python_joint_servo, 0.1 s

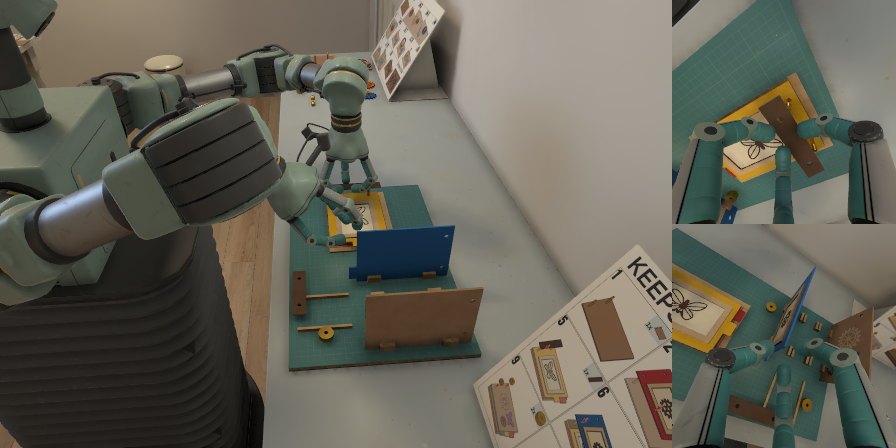R joints 121 18 -111 132 -148 99 -2, 488 -53 139, 72 0 -70, 0 -100 0, 27, tips 0 -21 146, 19 11 147, -18 10 146. L joints 87 36 -77 99 -135 126 107, 510 179 54, 0 0 -100, 1 100 0, 25, tips 0 25 133, 16 -10 132, -16 -10 131. Torso joints 222. Base. Camera 442 -667 626, 4 79 -62, 100 -7 -2
right.servo_j([2.106, 0.322, -1.929, 2.311, -2.588, 1.722, -0.029])
right.gripper.move(0.027)
right.move_thumb(0.000, -0.021, 0.146)
right.move_index(0.019, 0.011, 0.147)
right.move_middle(-0.018, 0.010, 0.146)
left.servo_j([1.522, 0.626, -1.347, 1.724, -2.363, 2.206, 1.875])
left.gripper.move(0.025)
left.move_thumb(0.000, 0.025, 0.133)
left.move_index(0.016, -0.010, 0.132)
left.move_middle(-0.016, -0.010, 0.131)
torso.move(0.222)
base.move(0.000, 0.000, 0.000)

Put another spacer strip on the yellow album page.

right.servo_j([2.096, 0.320, -1.942, 2.305, -2.611, 1.719, -0.024])
right.move_middle(-0.019, 0.010, 0.146)
left.servo_j([1.544, 0.618, -1.383, 1.723, -2.380, 2.231, 1.875])
left.gripper.move(0.011)
left.move_thumb(0.000, 0.021, 0.131)
left.move_index(0.014, -0.008, 0.130)
left.move_middle(-0.014, -0.008, 0.130)
